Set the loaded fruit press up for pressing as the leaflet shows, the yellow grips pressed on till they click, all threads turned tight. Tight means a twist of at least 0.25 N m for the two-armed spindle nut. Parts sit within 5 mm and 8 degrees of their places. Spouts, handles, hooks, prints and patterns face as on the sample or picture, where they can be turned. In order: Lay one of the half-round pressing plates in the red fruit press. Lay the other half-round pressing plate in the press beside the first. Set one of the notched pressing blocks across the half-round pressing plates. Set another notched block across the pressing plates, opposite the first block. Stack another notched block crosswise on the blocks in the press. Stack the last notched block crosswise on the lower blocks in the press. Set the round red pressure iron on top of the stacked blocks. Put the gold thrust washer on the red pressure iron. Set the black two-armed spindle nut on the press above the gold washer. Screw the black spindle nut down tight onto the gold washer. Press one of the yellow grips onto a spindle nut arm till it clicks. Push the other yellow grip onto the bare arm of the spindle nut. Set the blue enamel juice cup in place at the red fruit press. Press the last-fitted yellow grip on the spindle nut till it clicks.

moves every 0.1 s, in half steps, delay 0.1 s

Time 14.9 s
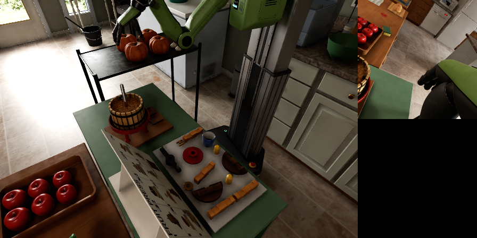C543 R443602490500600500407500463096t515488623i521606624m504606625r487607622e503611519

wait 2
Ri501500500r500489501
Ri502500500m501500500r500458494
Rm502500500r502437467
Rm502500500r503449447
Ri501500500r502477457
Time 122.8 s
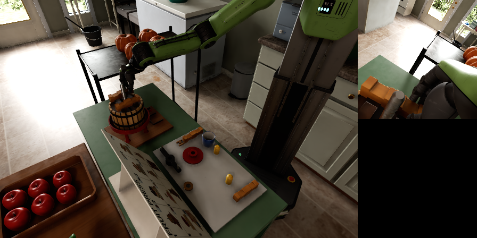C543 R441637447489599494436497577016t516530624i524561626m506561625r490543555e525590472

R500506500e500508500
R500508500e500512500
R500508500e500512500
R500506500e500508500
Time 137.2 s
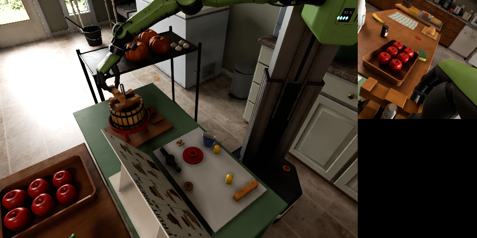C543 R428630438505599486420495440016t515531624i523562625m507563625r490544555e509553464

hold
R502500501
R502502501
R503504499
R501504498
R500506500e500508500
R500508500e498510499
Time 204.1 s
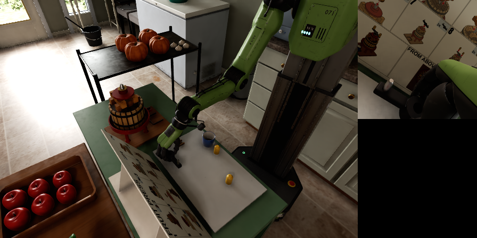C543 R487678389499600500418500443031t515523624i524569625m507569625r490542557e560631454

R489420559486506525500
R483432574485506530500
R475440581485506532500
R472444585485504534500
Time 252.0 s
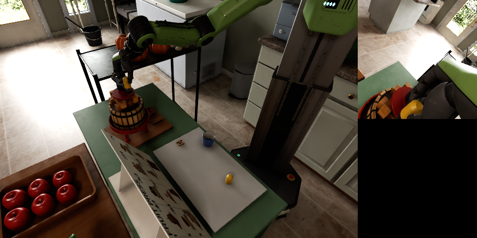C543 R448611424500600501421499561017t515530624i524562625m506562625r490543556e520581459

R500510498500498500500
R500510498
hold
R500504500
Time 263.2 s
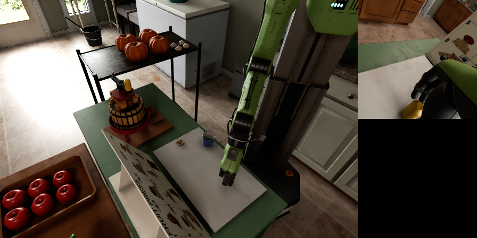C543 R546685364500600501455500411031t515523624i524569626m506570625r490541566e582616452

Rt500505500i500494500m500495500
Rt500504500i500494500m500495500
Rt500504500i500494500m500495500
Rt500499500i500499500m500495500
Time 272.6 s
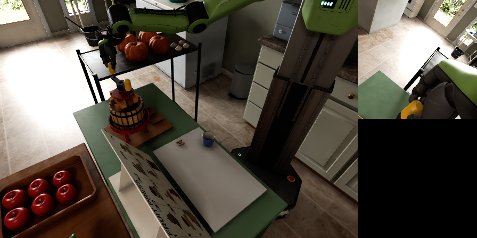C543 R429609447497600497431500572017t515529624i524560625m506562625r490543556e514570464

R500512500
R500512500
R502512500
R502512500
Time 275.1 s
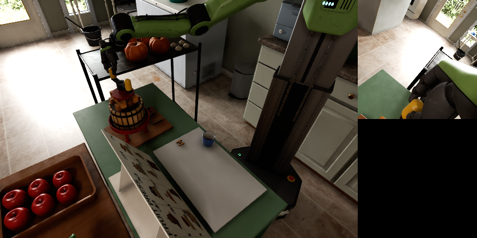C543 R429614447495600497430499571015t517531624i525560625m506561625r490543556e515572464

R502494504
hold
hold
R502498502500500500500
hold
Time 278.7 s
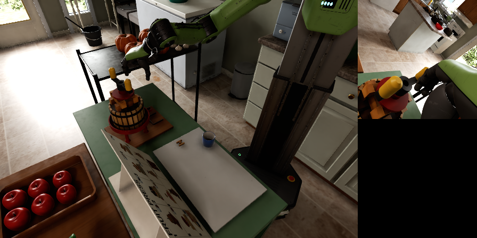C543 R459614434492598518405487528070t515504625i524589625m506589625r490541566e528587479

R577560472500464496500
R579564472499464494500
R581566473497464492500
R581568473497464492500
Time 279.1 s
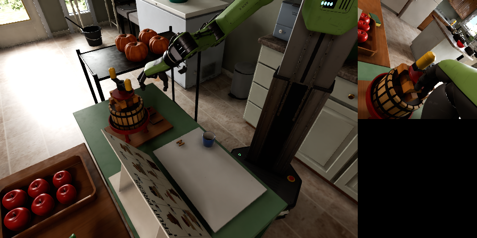C543 R475626429490598517401489502070t515504625i524589625m506589625r490541566e537594486

R581568475495464491500
R581570475495466491500
R581570477493468489500
R581570477493468489500
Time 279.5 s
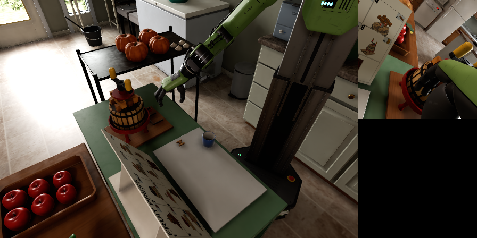C543 R492640424492599512403495476070t515504625i524589625m506589625r490541566e549601492

R583568479495468491500
R583568479495468491500
R585566481493468493500
R585564481492470495500
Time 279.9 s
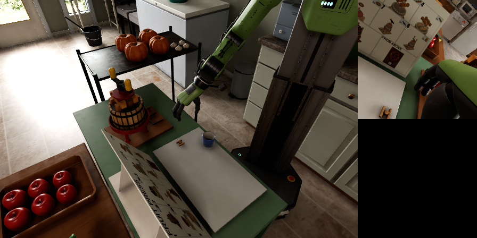C543 R508654419497600507411500454070t515504625i524589625m506589625r490541566e563606495

R582560483494472495500
R576552486496474498500
R562540489496480500500
R543526493496488500500
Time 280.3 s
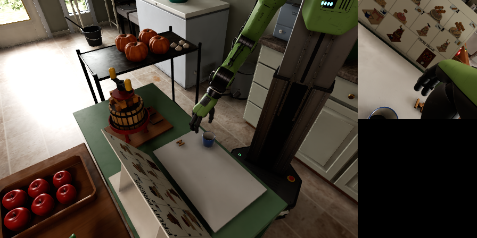C543 R525666416499600502422500437070t515504625i524589625m506589625r490541566e578609496

R523514494498494500500
R508504497
hold
hold
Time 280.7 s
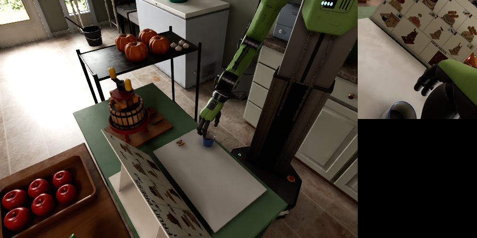C543 R530670415499600501427499432070t515504625i524589625m506589625r490541566e583610495

hold
R502512500
R502526500500500500500
R500538502
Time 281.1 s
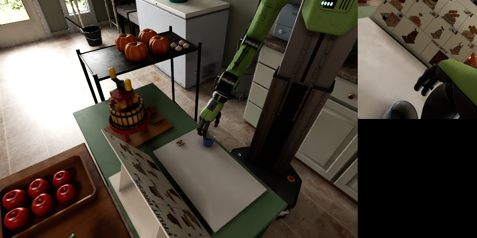C543 R531671415499600501427500432070t515504625i524589625m506589625r490541566e584610495

R500542500500498500500
R500540500
R500532500
R500522500500500500500
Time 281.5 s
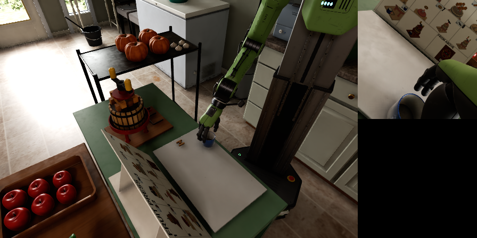C543 R531680415499600500427500431070t515504625i524589625m506589625r490541566e585611493

R500516500
hold
hold
hold
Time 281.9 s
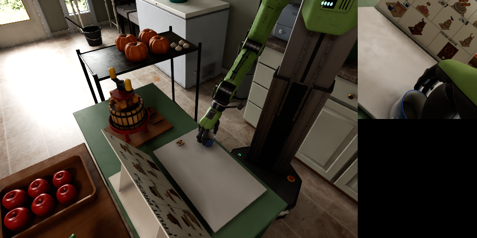C543 R531682415500600500427500431070t515504625i524589625m506589625r490541566e585612492

Rt500504500i500494500m500495500
hold
Rt500504500i500494500m500495500
Rt500504500i500495500m501495500
Ri500495500m501495500
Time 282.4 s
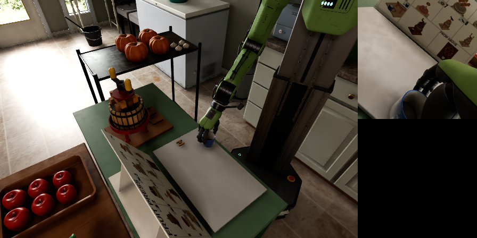C543 R531682415500600500427500431060t515508625i524583625m506584625r490541566e585612492

Rt500503500i500495500m500495500
Rt500504500i500495500m500495500
Rt500499500i500501500m500495500
Ri500499500m500499500
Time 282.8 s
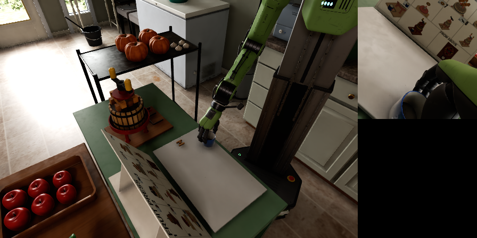C543 R530682415500600500427500431053t515510625i524578625m506578626r490541566e585612492

Rt500507500i500497500m500497499
Rt501516498i499492499m500495498r500500497
Rt501521498i499491499m500492498
Rr500500497
Rt501520498i499489499m499490498r500500497
hold
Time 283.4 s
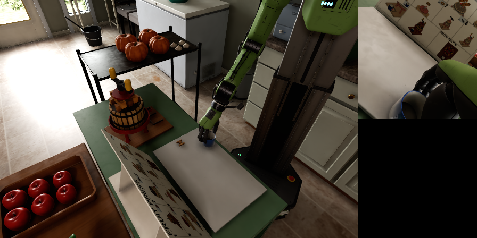C543 R530682415500600500427500431051t515512625i524578625m507577625r490541563e585612492

Rt502520497r500500497
Ri499489498r500501497
R502494500
R502480500
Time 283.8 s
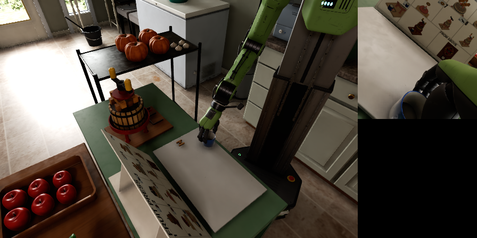C543 R531682415500600500427500431050t515512625i524577626m506577625r490541559e585612492

R500460500500502500500t501520497r500501498
R498440502500504500500
R487442511500512498500
R471464523503524494500
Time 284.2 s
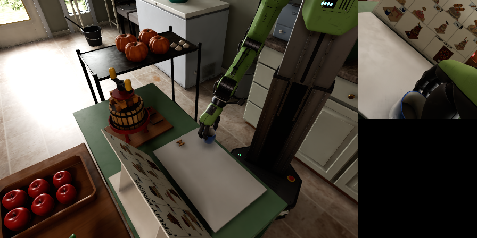C543 R530675415500600501426500432050t515511625i524577625m506576625r490542557e584611494

R458488536503534490500
R450498539503538490500
R447498543503538492500
R447496545503538494500
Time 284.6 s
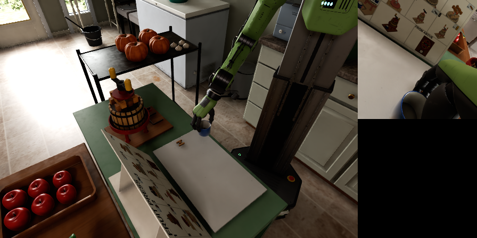C543 R523670421505600501414505449050t515511624i524577625m506576625r490542556e576608498

R447496545504538496500
R447496545504538498500
R447496547504538500500
R446496548504538500500
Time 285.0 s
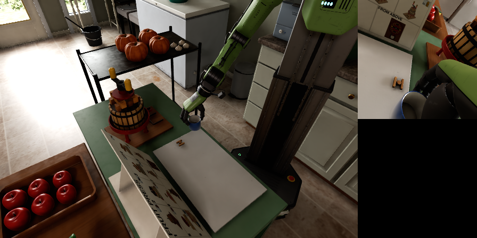C543 R513670431509600502404509475050t515511624i524577625m506576625r490542556e568605500

R446496548506538503500
R449496547506538503500
R451498547506538503500
R451498545506538505500
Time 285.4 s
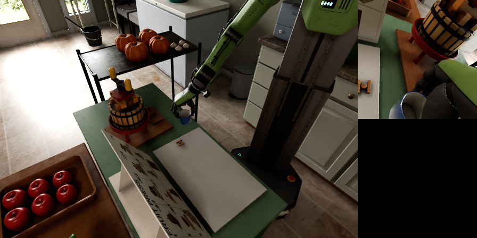C543 R502670440508600502400508503050t515511624i524577625m506576625r490542556e560602501

R453498545504538504500
R455498543503538506500
R457498544503538506500
R459498542503538506500
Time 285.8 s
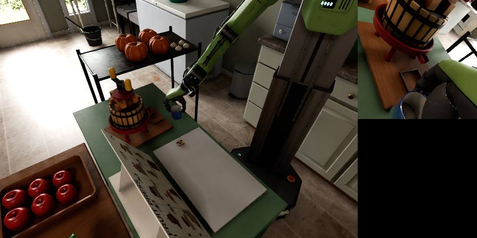C543 R492670449506600503405505530050t515511624i524577625m506576625r490542556e555600500

R461498540503538506500
R463496540503538508500
R463496540501536508500
R466496539501536508500
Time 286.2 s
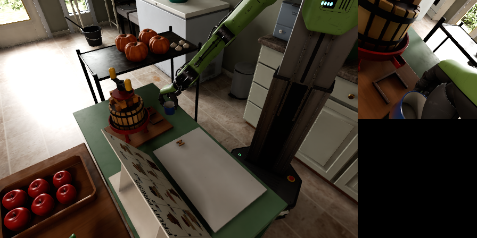C543 R484670458502600504417500555050t515511624i524577625m506576625r490542556e550599497

R468508531499532506500
R470528517498524502500
R475540505494512499500
R480536496494504497500
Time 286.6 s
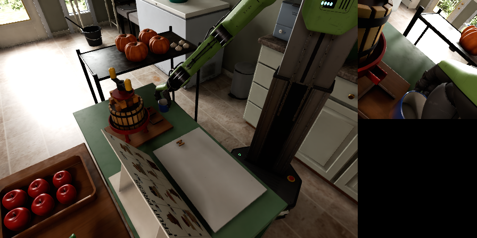C543 R477672464499600503431497572050t515511624i524577625m506576625r490542556e547599492

R487524495496500498500
R491516493
R494510497
R496502498500500500500
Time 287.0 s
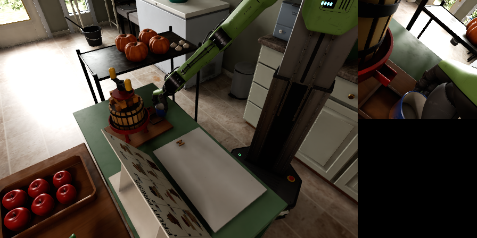C543 R474678463501600500432501574050t515511624i524577625m506576625r490542556e545600486

R500500500500500500500
hold
hold
hold
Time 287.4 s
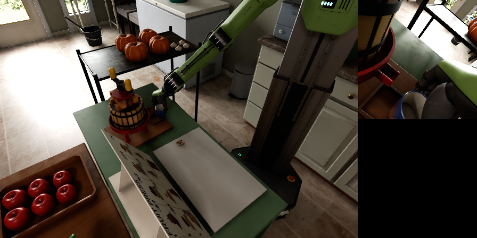C543 R473679463501600499432501574050t515511624i524577625m506576625r490542556e545600485

R500498498
R496500498500498500500
R492502497498496502500
R492504495
R491502493498498500500t500520497m501491498r500501499
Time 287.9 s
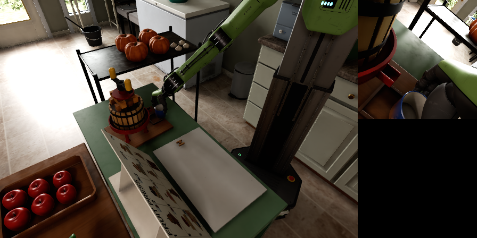C543 R472679462501600499431502573050t515511624i524577625m506576625r490542556e545600485

R491502493
R491500493500496500500
R493500493500496500500
R491500493500496500500
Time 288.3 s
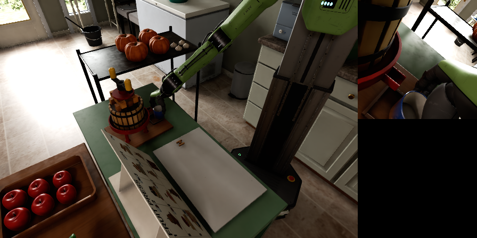C543 R470680461501600498430502571050t514511624i524577625m507577625r490543555e544600483

R491500493
R491500493500498500500
R491500491498496500500
R491500493t503521497
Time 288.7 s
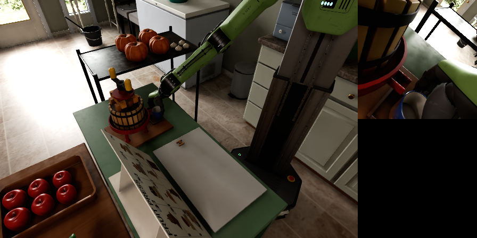C543 R469680460502600498429503570050t513511624i524577625m507577625r490543555e543600481

R491500493500496500500
R491500493500494500500
R493502493500494500500
R492504495500496500500
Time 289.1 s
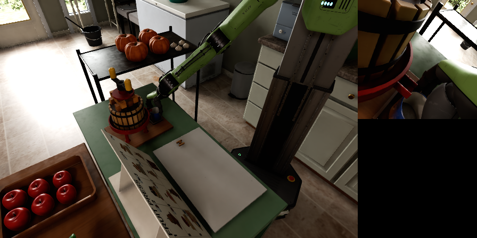C543 R466680458502600497426504567050t514511624i524577625m507577625r490543555e542600479

R494504495498496500500
R496506498498494500500
hold
R500500500500500500500
